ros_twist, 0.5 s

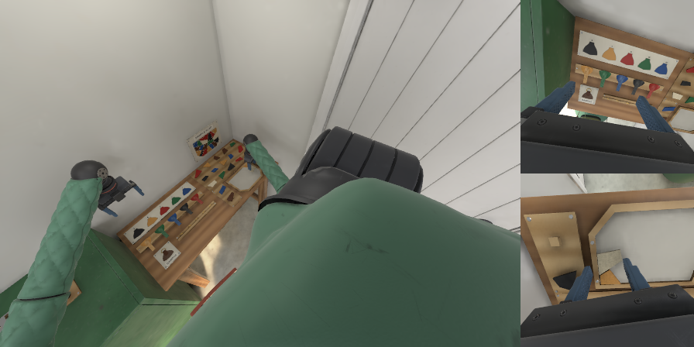R 570 -654 39, -1 0 -100, -15 99 0, 56. L 763 -35 262, 0 0 -100, 0 -100 0, 110. Base. Camera 106 -65 930, 34 -50 -80, -83 -57 1

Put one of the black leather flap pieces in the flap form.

right_twist: {linear: {x: 0.022, y: -0.057, z: 0.003}, angular: {x: 0.00, y: -0.01, z: 1.63}}
right_gripper: {position: 0.056}
left_twist: {linear: {x: 0.000, y: 0.000, z: 0.000}, angular: {x: 0.00, y: 0.00, z: 0.00}}
left_gripper: {position: 0.110}
cmd_vel: {linear: {x: 0.000, y: 0.000}, angular: {z: 0.000}}
